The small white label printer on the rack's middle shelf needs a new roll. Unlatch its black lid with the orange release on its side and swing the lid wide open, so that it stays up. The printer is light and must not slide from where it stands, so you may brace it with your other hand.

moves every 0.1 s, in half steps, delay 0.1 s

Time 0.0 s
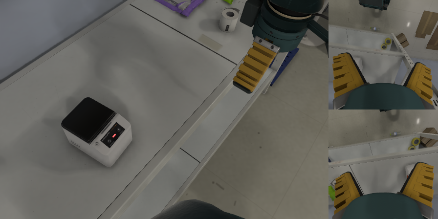C556 R547590330500600500438500422087e623542291 L503569241500600500438500422087e549539172

hold
R496510500500492502500
R490526503500480504500
R480542505500470506500
R472552506499464508500
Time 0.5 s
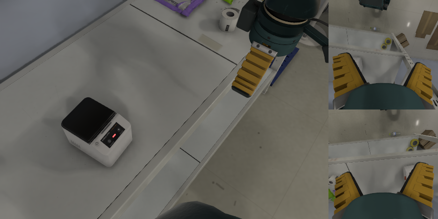C556 R546594330498600500445499417087e622542291 L503569241500600500438500422087e549539172

R464556506499462508500
R460554509501462508500
R456550509501462508500
R455548511501462508500
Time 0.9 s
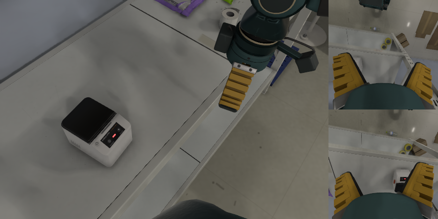C556 R539605332493600498469496405087e618544295 L503569241500600500438500422087e549539172

R451546511499462510500
R449544511499462510500
R449540511501464510500
R449538511501462508500
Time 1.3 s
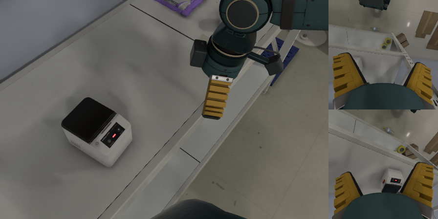C556 R529614334488599495496494400087e610548300 L503569241500600500438500422087e549539172

R445536512501462508500
R445536514501462508500
R443534512499462510500
R443534512499462510500
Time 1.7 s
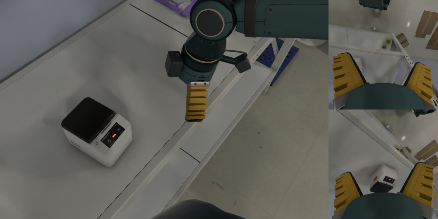C556 R517622336484598491524495403087e601555305 L503569241500600500438500422087e549539172

R443532514501462510500
R441530512501462508500
R441530512501462508500
R439528512499462510500
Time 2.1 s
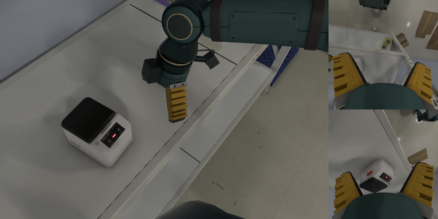C556 R505628339482597486549497413087e591565311 L503569241500600500438500422087e549539172

R447524512499466510500
R457520511501468508500
R472512506500478504500
hold
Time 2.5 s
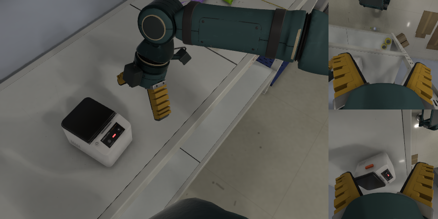C556 R495633341480596481569500427087e582576314 L503569241500600500438500422087e549539172

R498500500
hold
hold
R497514492500500502500
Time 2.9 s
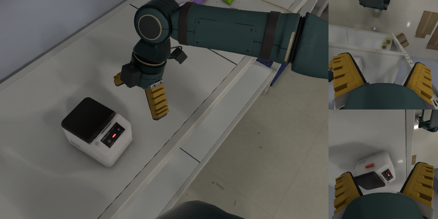C556 R495633341481596480570499429087e580579314 L503569241500600500438500422087e549539172

R493536480498500504500
R490550473
R490556469496500502500
R490550473
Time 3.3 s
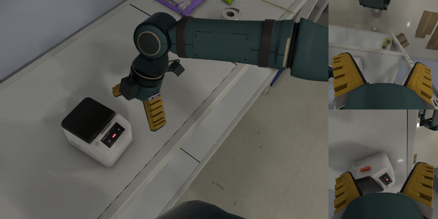C556 R493640337479596479570500429087e580579315 L503569241500600500438500422087e549539172

R495546478498502502500
R497536486
R498530494
R498522498
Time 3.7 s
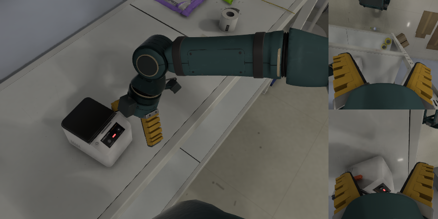C556 R492649333478595478569500428087e579580315 L503569241500600500438500422087e549539172

R500516500
R500502500494502506500
R502486500487510515500
R502474500479514521500
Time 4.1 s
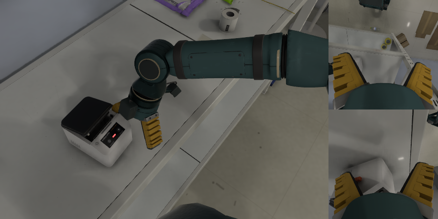C556 R492650333474594477569501427087e580581316 L503569241500600500438500422087e549539172

R502470496476516526500
R497470492476518528500
R491474485478518530500
R491482487483514521500
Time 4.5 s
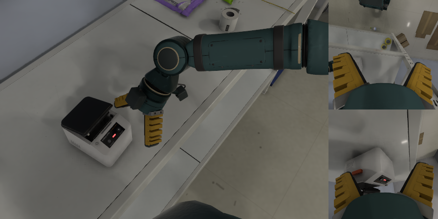C556 R492645332455583467559500419087e589579321 L503569241500600500438500422087e549539172

R495492492493506511500
hold
hold
R498500500498502502500
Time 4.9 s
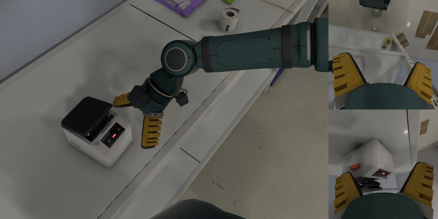C556 R491643330447578465555500417087e593578323 L503569241500600500438500422087e549539172

R491502491493506511500
R485500479487512519500
R485494481489510517500
R485482491497508508500
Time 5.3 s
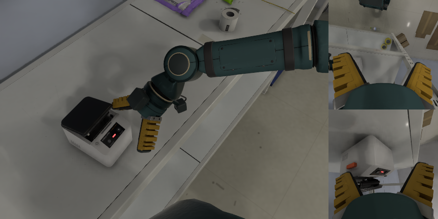C556 R489643328439571464551500414087e594579325 L503569241500600500438500422087e549539172

R482470501500508502500
R476460506500510500500
R467454512498512500500
R457454519500512502500
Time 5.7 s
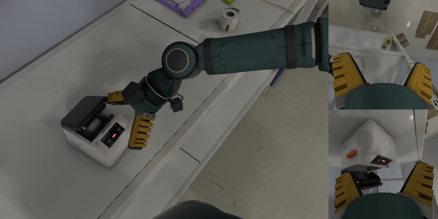C556 R484635329435569468544500410087e593577322 L503569241500600500438500422087e549539172

R448462526500514502500
R442470528500514502500
R446484526500514500500
R451494523500512500500
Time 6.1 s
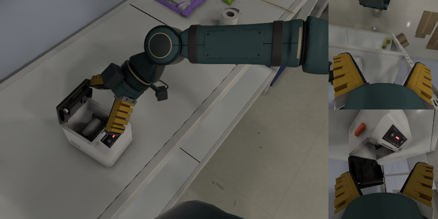C556 R474629333432568473537500407087e587579320 L503569241500600500438500422087e549539172

R465500518500508502500
R475502514500506502500
R488502507
hold
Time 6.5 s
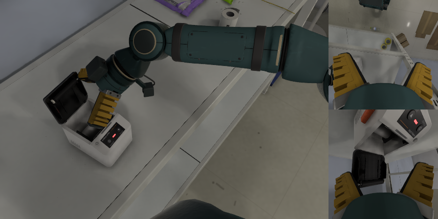C556 R467629336431568477532500405087e579583317 L503569241500600500438500422087e549539172

hold
hold
R517498511
R537494520
R568476524
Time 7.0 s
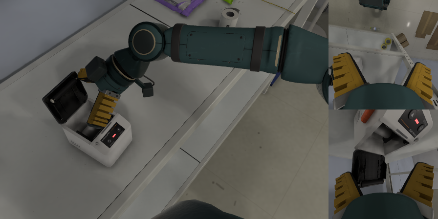C556 R469629338431568477531500405087e582582319 L503569241500600500438500422087e549539172

R589460518
R601450517
R601450515
R583458514
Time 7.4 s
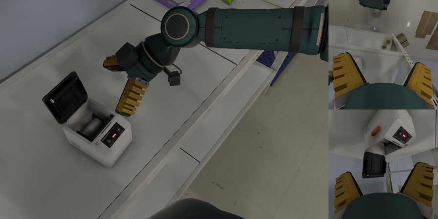C556 R487621342430568478531500405087e600570321 L503569241500600500438500422087e549539172

R561470510
R534484506
hold
hold
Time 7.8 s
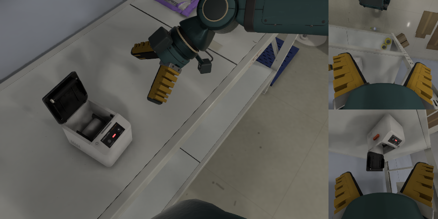C556 R498616344430568477531500405087e607566320 L503569241500600500438500422087e549539172

hold
hold
hold
hold
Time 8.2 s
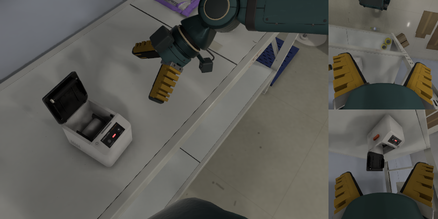C556 R498616344430568477531500405087e607566320 L503569241500600500438500422087e549539172

hold
hold
hold
hold
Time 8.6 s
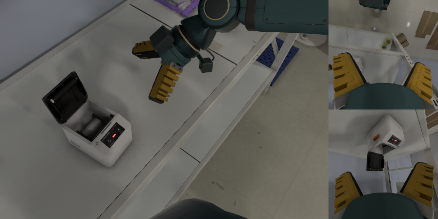C556 R498616344431568477531500405087e607566320 L503569241500600500438500422087e549539172

hold
hold
hold
hold
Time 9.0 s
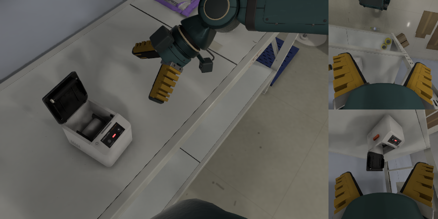C556 R498616344431568477531500405087e607566320 L503569241500600500438500422087e549539172

done
